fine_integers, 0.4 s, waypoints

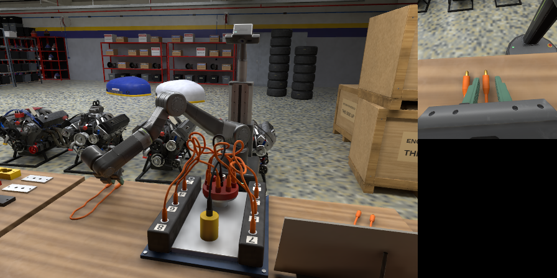R 438 -473 34, -66 -2 -75, -5 100 1, 31. Base. Camera 1448 170 577, -93 -21 -29, -22 98 1
43766,-47309,3411,659,-24241,91,3119,0,0,0

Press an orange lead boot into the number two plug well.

43330,-47633,1645,634,-24154,167,3119,-3,4,0
